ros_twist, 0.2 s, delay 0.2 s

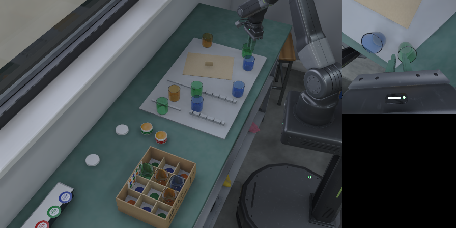R 372 -432 907, 0 0 -100, 58 -81 0, 18. Base. Camera 310 1194 2066, 20 -66 -72, -96 -28 -1

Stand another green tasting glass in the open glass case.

twist: {linear: {x: 0.000, y: 0.001, z: -0.014}, angular: {x: 0.00, y: 0.00, z: 0.00}}
gripper: {position: 0.018}
cmd_vel: {linear: {x: 0.000, y: 0.000}, angular: {z: 0.00}}
